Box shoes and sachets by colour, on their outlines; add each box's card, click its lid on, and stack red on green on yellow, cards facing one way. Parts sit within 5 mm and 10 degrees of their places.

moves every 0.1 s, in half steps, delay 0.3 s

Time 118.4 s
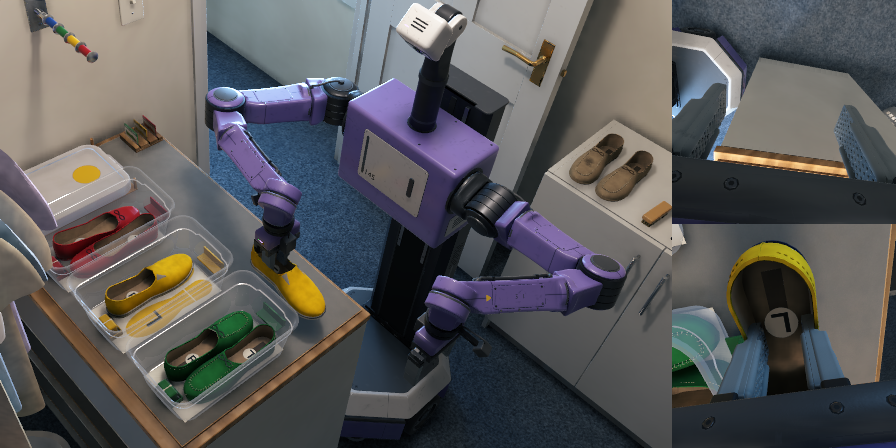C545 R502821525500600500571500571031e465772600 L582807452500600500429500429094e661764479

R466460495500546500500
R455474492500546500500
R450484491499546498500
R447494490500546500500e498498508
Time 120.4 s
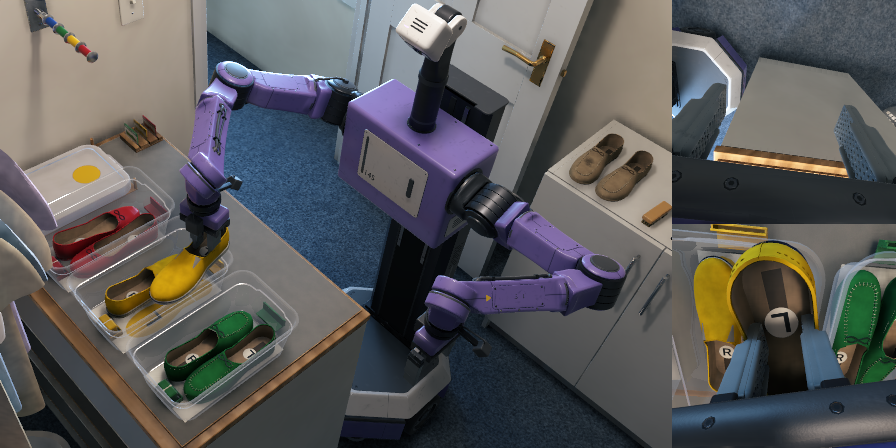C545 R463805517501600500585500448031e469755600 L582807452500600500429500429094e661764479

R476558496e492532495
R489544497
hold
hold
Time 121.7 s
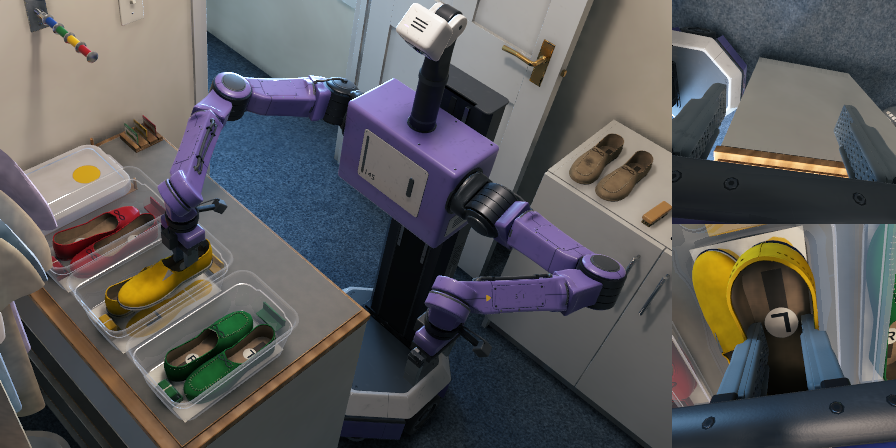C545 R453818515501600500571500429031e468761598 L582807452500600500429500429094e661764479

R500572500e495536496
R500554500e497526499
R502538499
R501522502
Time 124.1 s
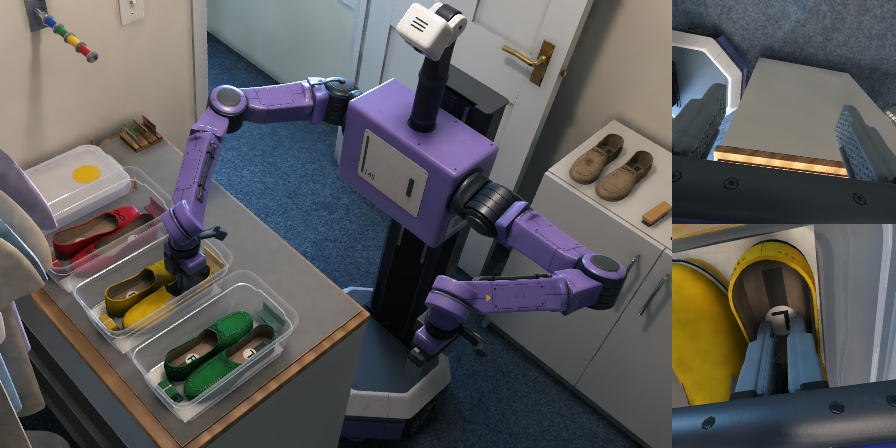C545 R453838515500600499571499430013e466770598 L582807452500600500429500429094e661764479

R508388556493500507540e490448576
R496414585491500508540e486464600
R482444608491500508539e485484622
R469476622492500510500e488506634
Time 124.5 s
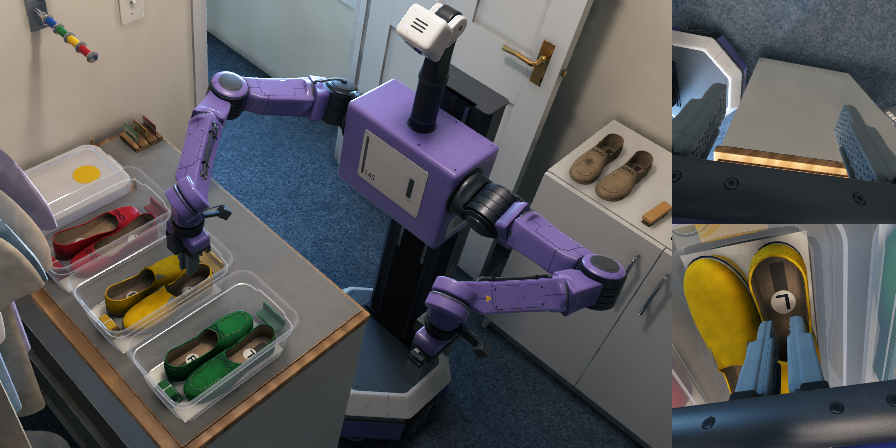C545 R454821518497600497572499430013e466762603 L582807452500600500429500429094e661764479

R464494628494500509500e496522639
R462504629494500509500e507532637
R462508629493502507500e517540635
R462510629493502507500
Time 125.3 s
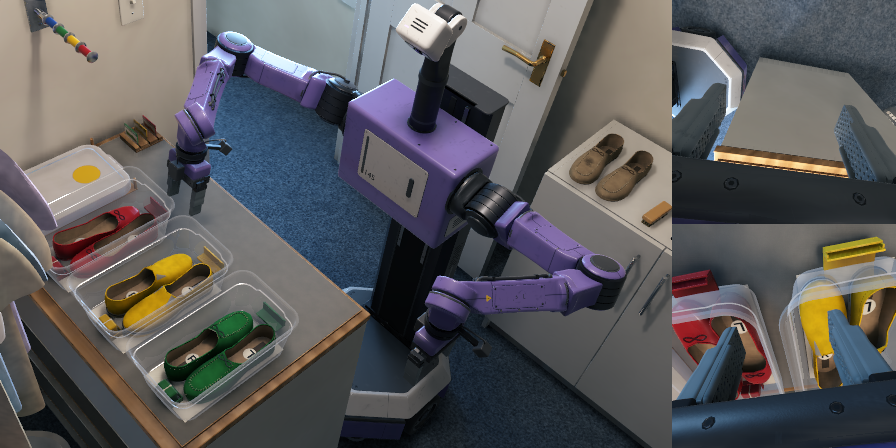C545 R445809557486598485571499430072e466765648 L582807452500600500429500429094e661764479

R461522627494500509500
R461524627494502509500
R461524627492502510500
R462524629492500510500
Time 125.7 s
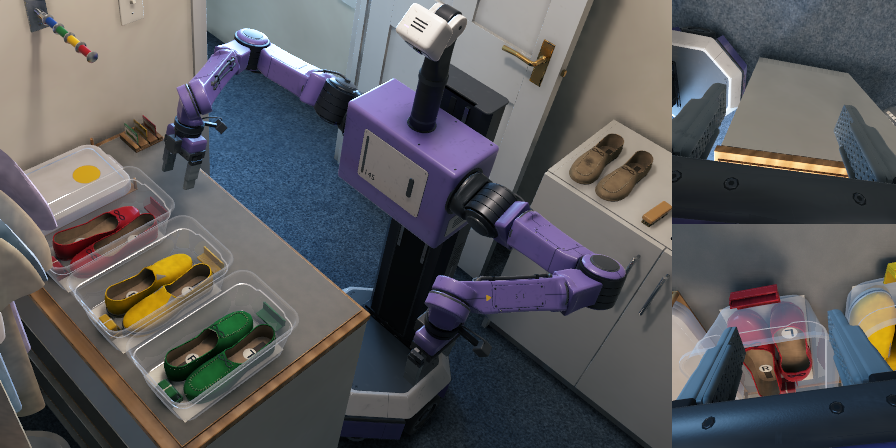C545 R438812580481596479571499430072e476775669 L582807452500600500429500429094e661764479

R462524629492500510500e588552552
R463524626492500510500
R463524626494502509500
R463522626492502510500
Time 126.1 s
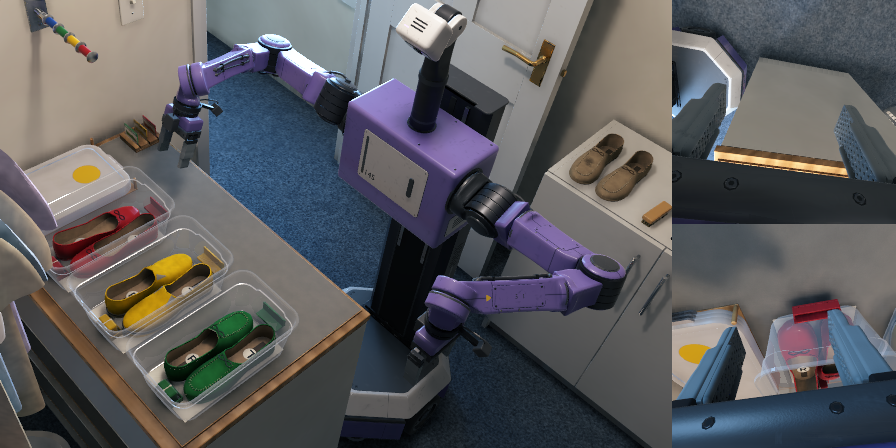C545 R431816603475593474571500430072e491787683 L582807452500600500429500429094e661764479

R461522627492500510500
R463522626492500510500e550544505
R463524626491500508500e537540499
R461524625491502508500e526536496
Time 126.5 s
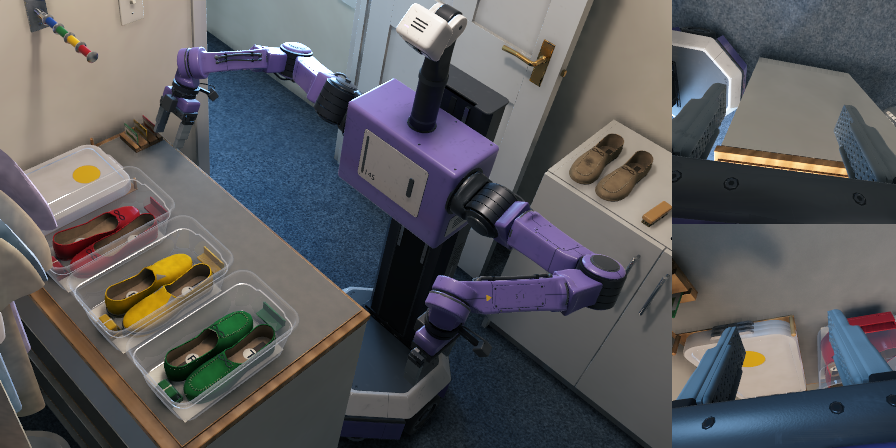C545 R425820626470590469571500430072e506795690 L582807452500600500429500429094e661764479

R462522622492502510500e515530493
R468518604494502509500e507522493
R476514583495500508500e501514494
R485508549e498506497
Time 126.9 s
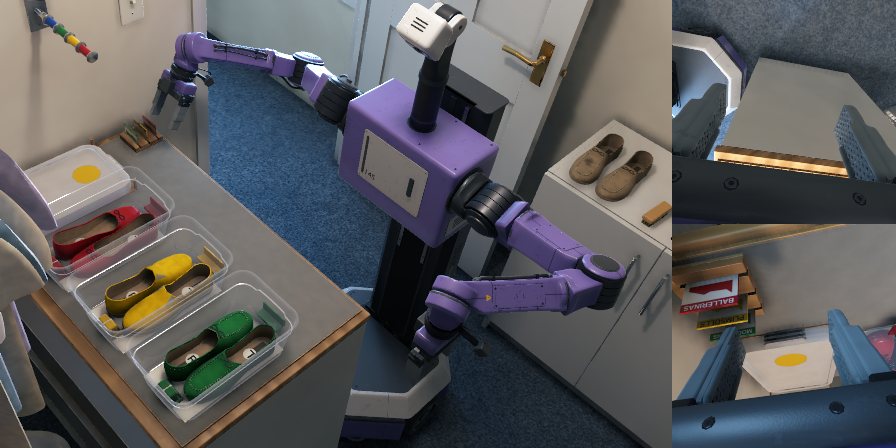C545 R418824648465586464571499430072e514802690 L582807452500600500429500429094e661764479

Re496504498
hold
hold
R500500500
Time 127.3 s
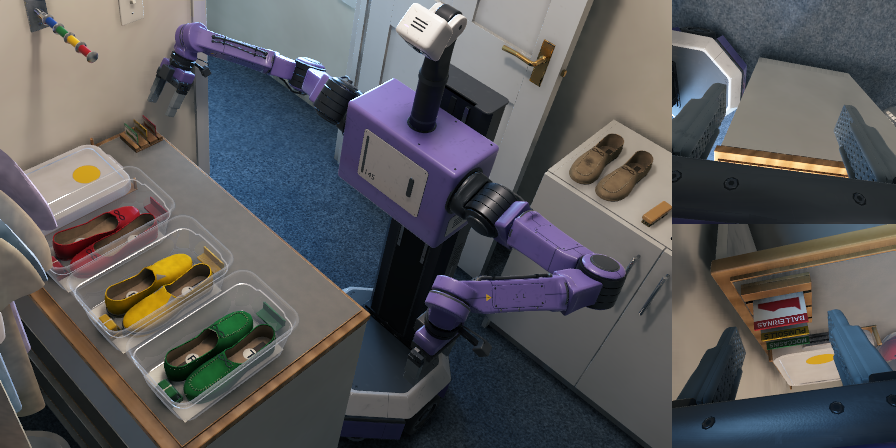C545 R413827664461583460571500430072e514806689 L582807452500600500429500429094e661764479

R497502499
R489516490
R479530478502500499500
R473544472
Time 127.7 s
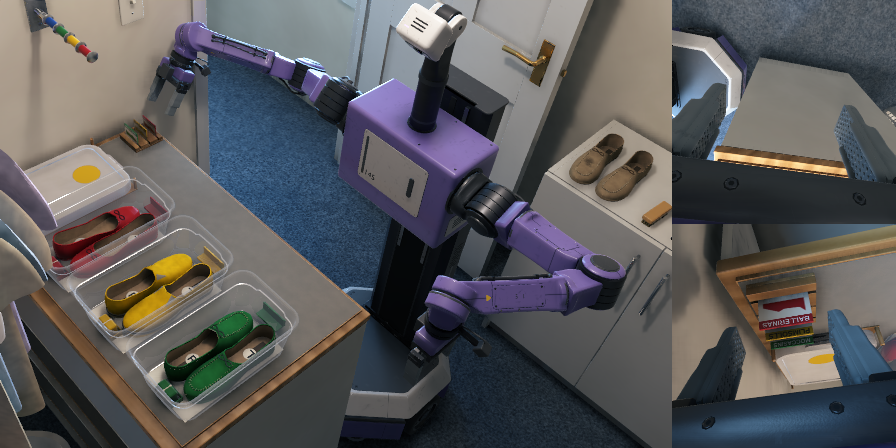C545 R413827665461583461571500430072e514806689 L582807452500600500429500429094e661764479

R473546472
R476546477
R481540481500502500500
R488528488
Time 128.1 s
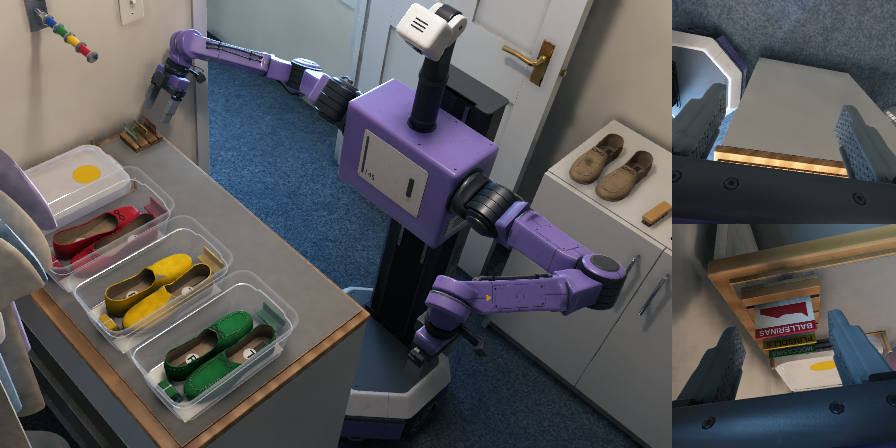C545 R409832661462584461571500430072e512806688 L582807452500600500429500429094e661764479

R494512494500500500484
hold
hold
R500498500
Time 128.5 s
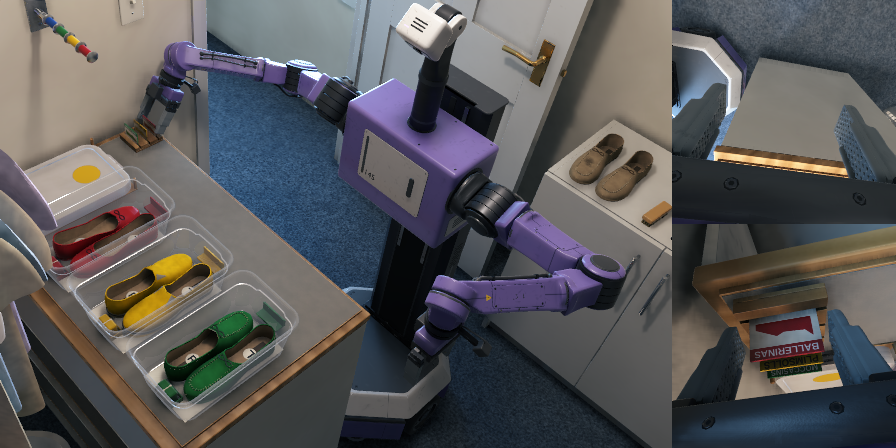C545 R406839658462584462571500429072e510806687 L582807452500600500429500429094e661764479

R500498500
Re501506497
hold
hold
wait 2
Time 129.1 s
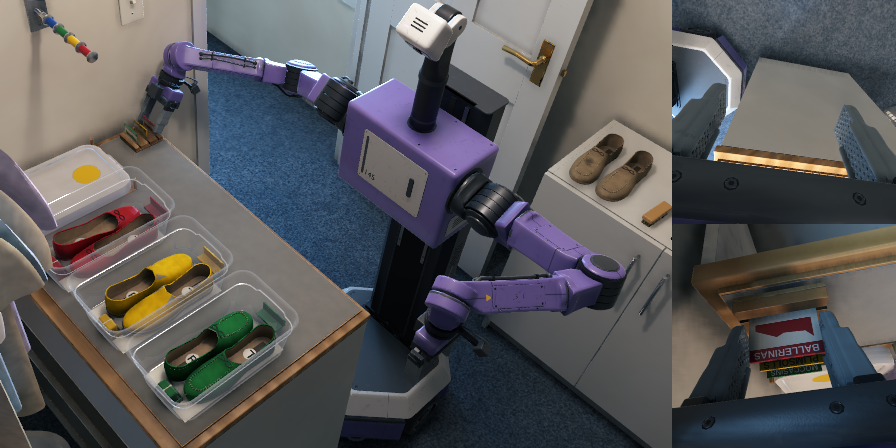C545 R406839658462584461571500430059e509807687 L582807452500600500429500429094e661764479

R500482500
R502462496
R506442482498500501500
R512436462
R519446427e495488503
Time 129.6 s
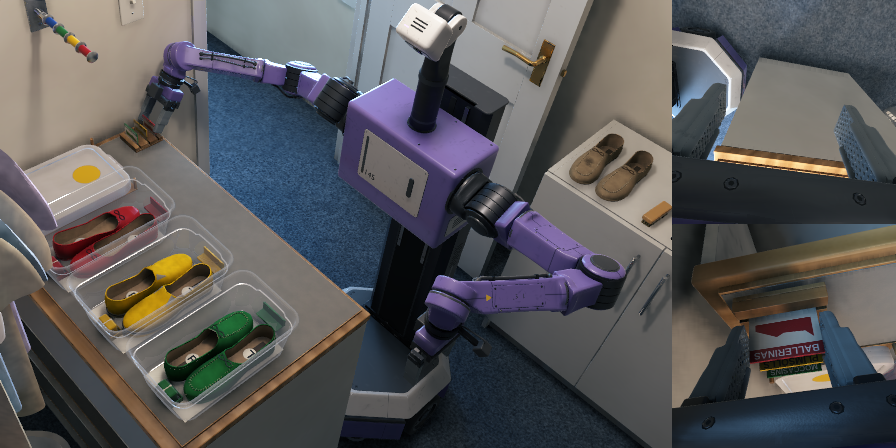C545 R406838658462584461571500430059e509807687 L582807452500600500429500429094e661764479

R526466397e494492501
R530484376e490494499
R530494369e485490498
R532498368e476484496
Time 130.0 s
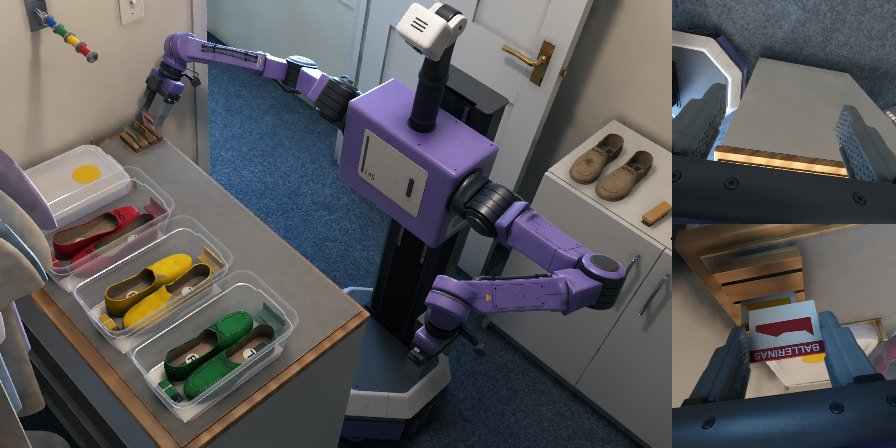C545 R408828652461583461571500430059e509804688 L582807452500600500429500429094e661764479

R533500370e470480493
R534500369500500500500e461474491
R535500370e454470486
R541500372
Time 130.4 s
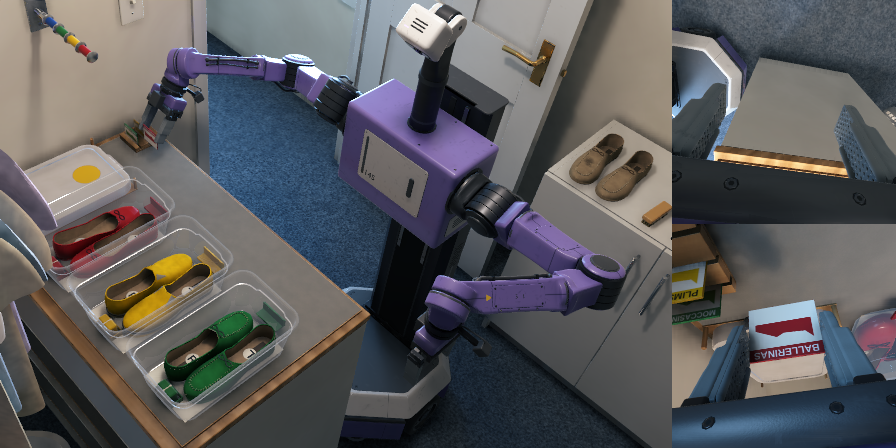C545 R413826629461584461571500429059e506802687 L582807452500600500429500429094e661764479

R547498375
R552502381
R548506391
R528514408
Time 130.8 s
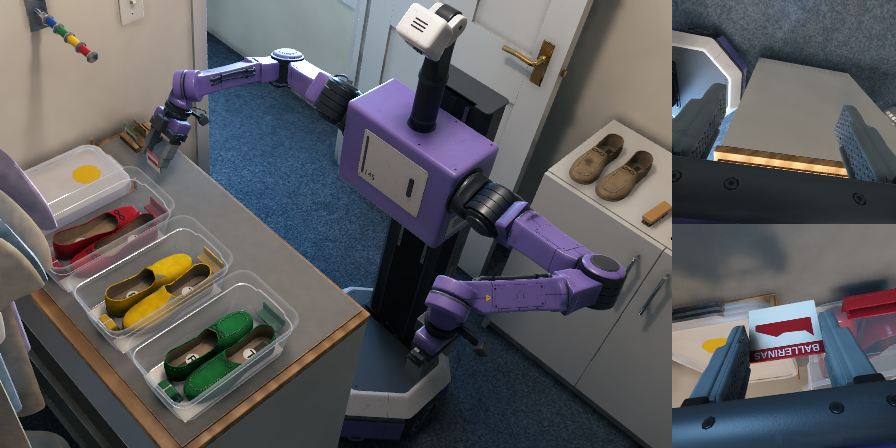C545 R419826606461584462571501429059e498797685 L582807452500600500429500429094e661764479

R509518427
R496514455
hold
R498500497
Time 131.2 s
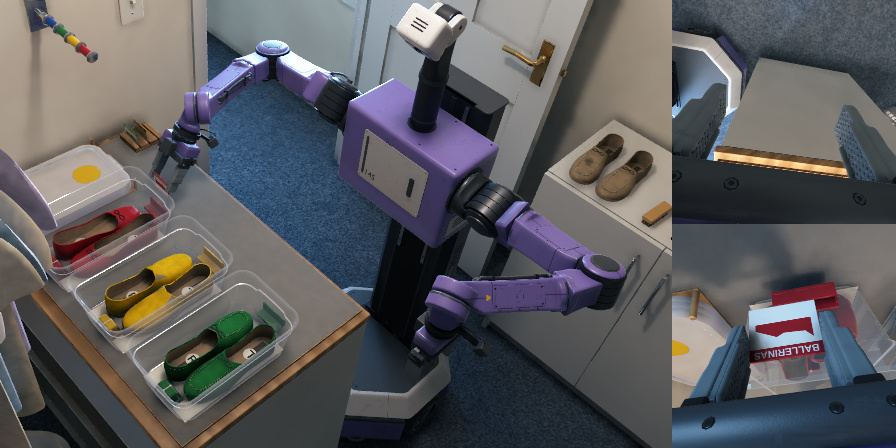C545 R427827586461584462571500429059e488788680 L582807452500600500429500429094e661764479

hold
hold
R498502497
R496504493
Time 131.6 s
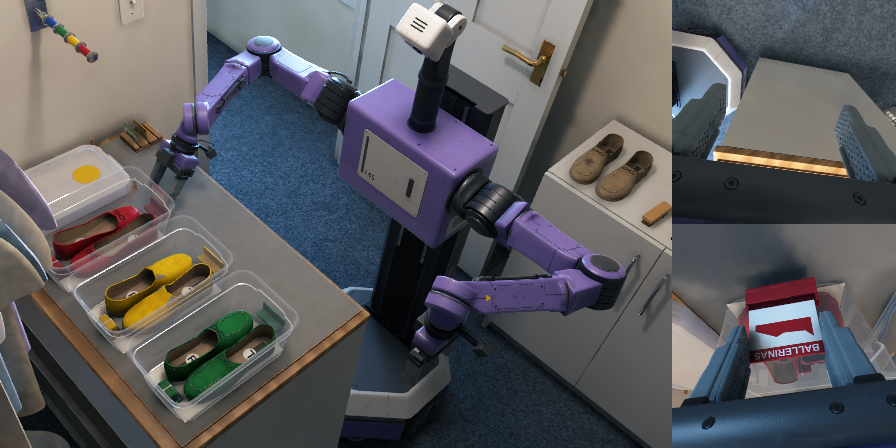C545 R427829580461584461571500429059e484785677 L582807452500600500429500429094e661764479

R496506493
R497506495
R497512499
R498518501
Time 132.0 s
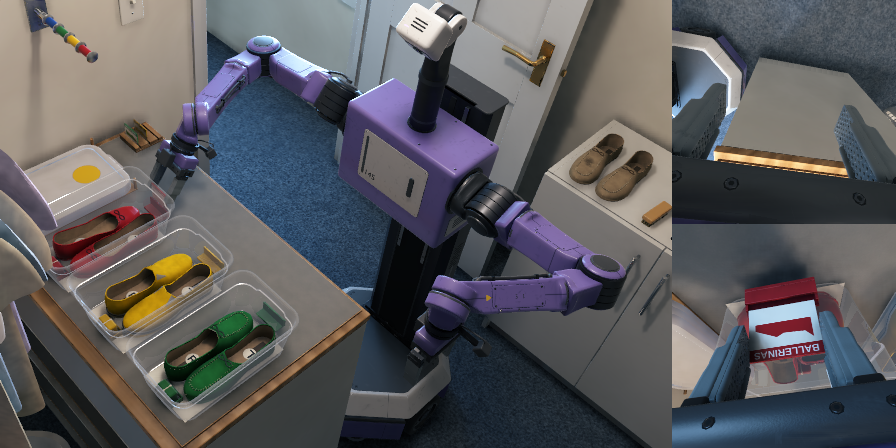C545 R426829580461584461571500429059e483784677 L582807452500600500429500429094e661764479

R501524502
R503522501
R503514501
R501506502
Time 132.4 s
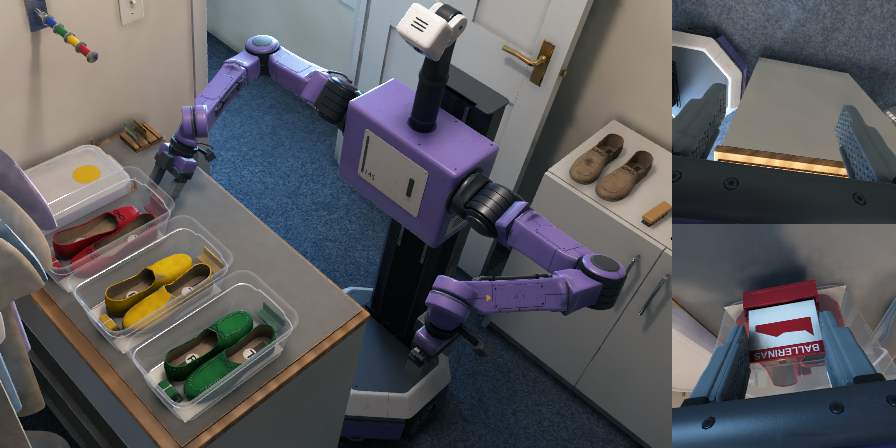C545 R426831579461584461571500429059e483784676 L582807452500600500429500429094e661764479

hold
hold
R500498500502500499511
hold
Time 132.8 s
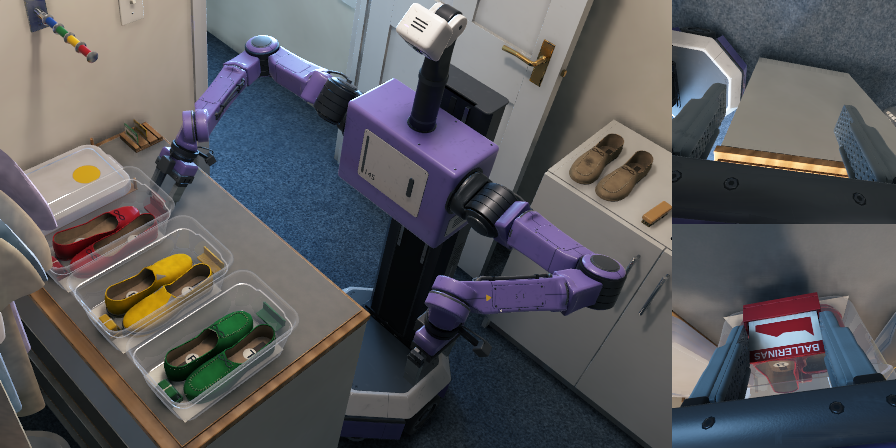C545 R426834579461584461571500429059e483784676 L582807452500600500429500429094e661764479

hold
R501496502
R512482512
R520466525
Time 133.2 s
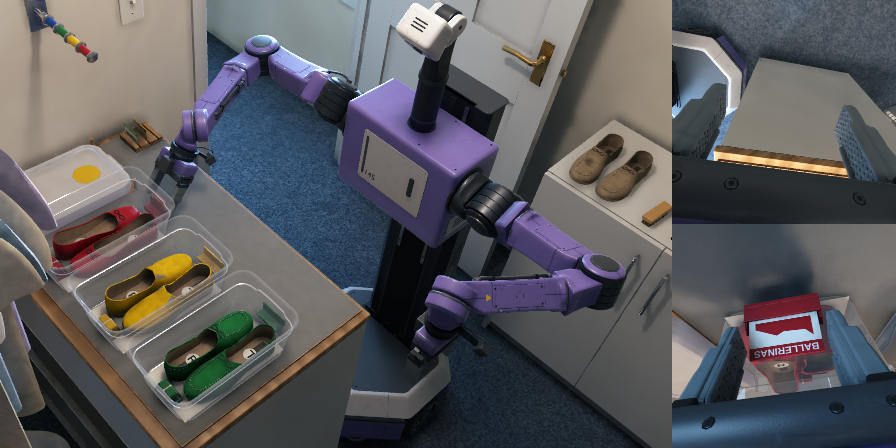C545 R426834579462584462571500429070e483784676 L582807452500600500429500429094e661764479

R516452542
R503446555
R483456579
R469472599
